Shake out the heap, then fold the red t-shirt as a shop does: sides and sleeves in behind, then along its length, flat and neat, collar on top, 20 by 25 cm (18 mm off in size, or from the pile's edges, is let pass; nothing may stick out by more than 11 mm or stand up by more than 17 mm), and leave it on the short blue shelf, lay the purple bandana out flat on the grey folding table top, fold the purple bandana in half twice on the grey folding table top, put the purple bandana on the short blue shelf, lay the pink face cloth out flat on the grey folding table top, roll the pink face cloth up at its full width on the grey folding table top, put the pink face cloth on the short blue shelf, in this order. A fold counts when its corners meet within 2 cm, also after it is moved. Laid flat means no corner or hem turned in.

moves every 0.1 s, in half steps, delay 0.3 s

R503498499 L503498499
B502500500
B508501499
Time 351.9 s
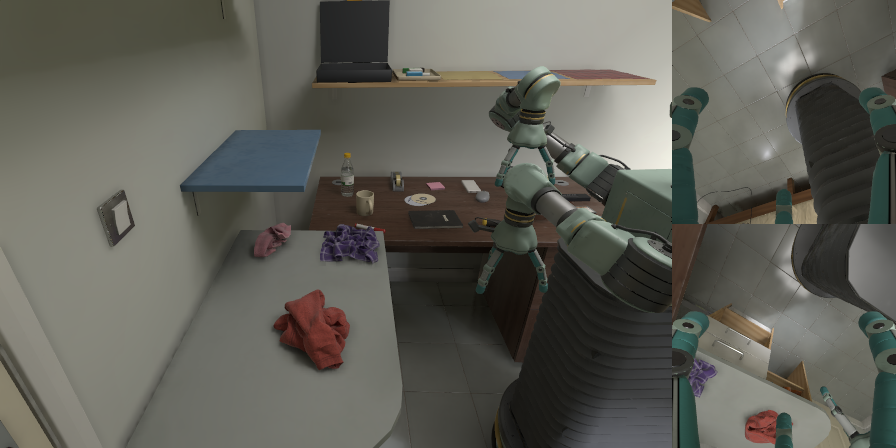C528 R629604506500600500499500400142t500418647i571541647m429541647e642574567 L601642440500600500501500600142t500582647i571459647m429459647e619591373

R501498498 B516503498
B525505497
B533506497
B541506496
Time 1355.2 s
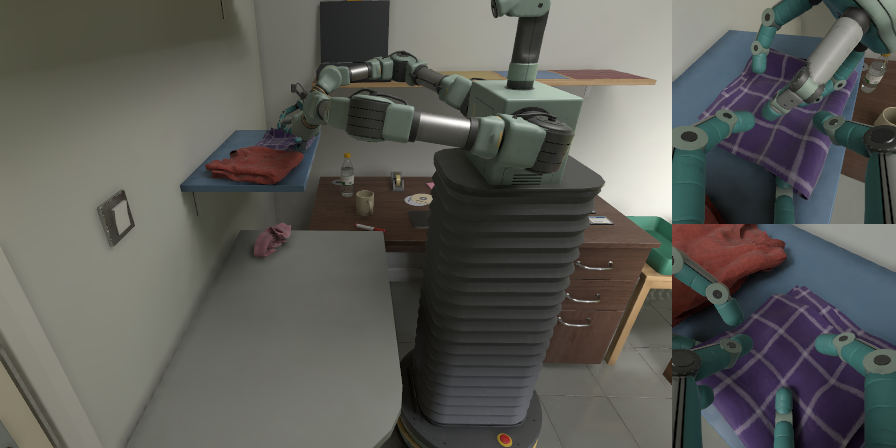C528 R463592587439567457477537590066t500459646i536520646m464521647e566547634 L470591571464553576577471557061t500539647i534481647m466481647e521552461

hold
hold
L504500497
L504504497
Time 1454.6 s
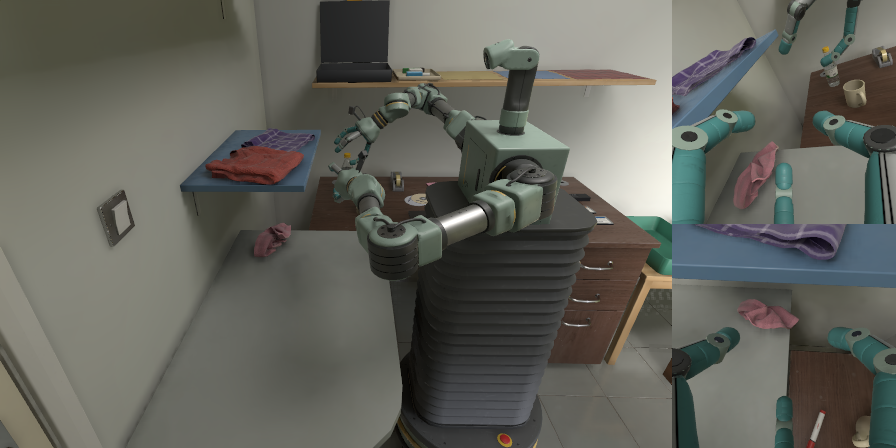C528 R509609588423564499531539587091t500446647i546527647m454527647e594576646 L506615537474521594596492528062t500539647i534481647m466480646e529602411

R504446497e496448500 L501446498e499448502
R502444496e496444500 L503444499e499444502
R502442496e496442498 L504442497e500444500
R502448496e496448498 L504448497e500450500
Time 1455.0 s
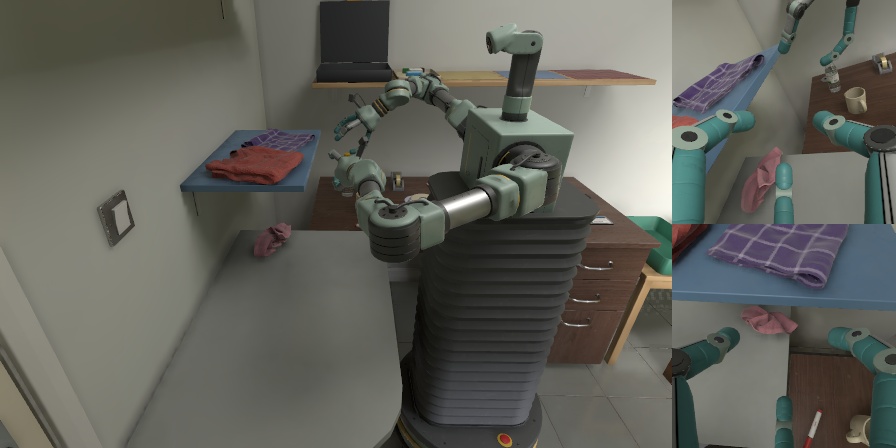C528 R509599588423564499531539587091t500446647i546527647m454527647e594566646 L506605537474521594596492528062t500539647i534481647m466480646e529592411

R503454499e496454500 L504454497e500456500
R503454499e496454500 L502454496e500456500
R503458499e496452500 L502458496e502458501
R504468497e496462500 L502470496e500468500
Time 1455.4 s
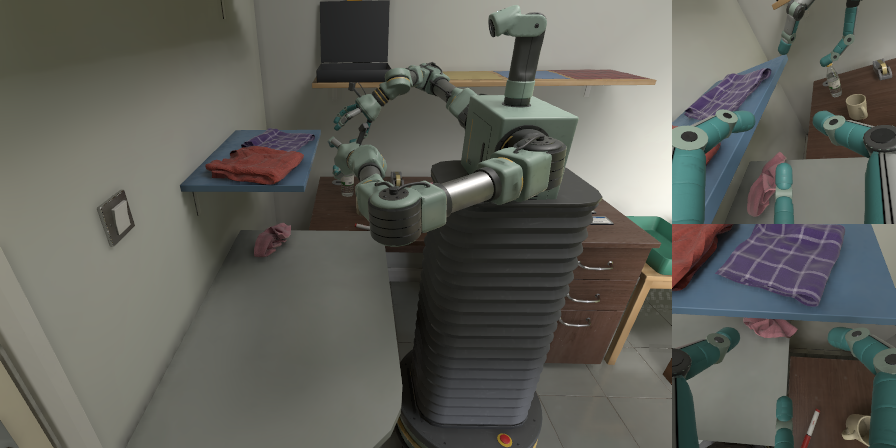C528 R509590588423564499531539587091t500446647i546527647m454527647e594557646 L506596537474521594596492528062t500539647i534481647m466480646e529583411

L504486497
hold
hold
R501496498
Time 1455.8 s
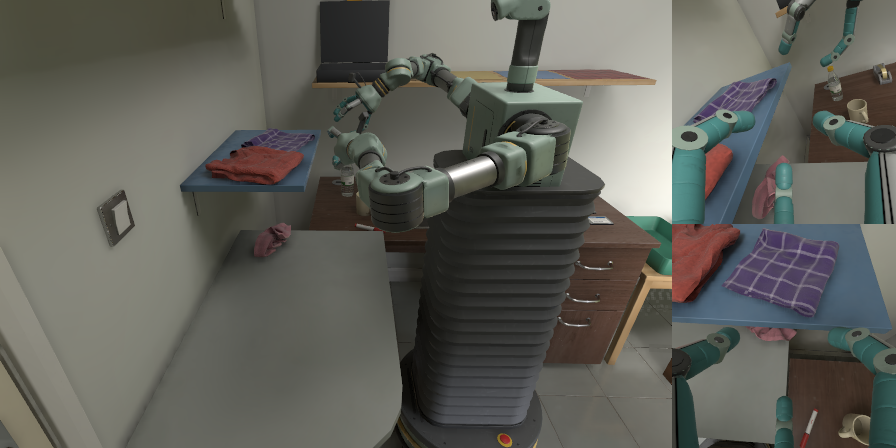C528 R509584588423564499531539587091t500446647i546527647m454527647e594550647 L506590537474521594596492528062t500539647i534481647m466480646e529576411

hold
hold
R498496499t500504500i496498500m503498500 L498486499499496497500
R494496499502502501500t500512500i490494500m510494500 L493476501497490494500e493484508
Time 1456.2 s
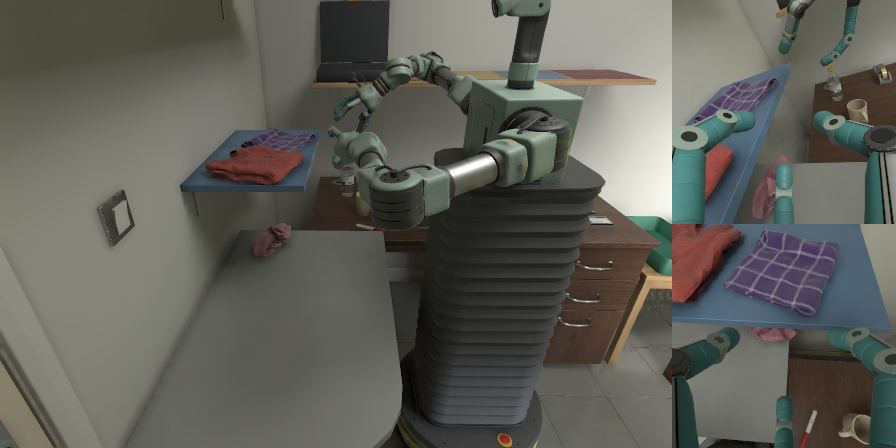C528 R509583588424564499531539587091t500446647i546527647m454527647e594549647 L506589537474521594596492528062t500539647i534481647m466480646e529576411

R485496503i490494500m510494500 L485462503492482486500e488472518
R479496505t500506500i494497500m506496500 L478456506489476483500
R476496507500502500500t500504499i494497499m505496499 L473454508485474481500
R477498508t500503500i497498500m503498500 L469458511485472481500
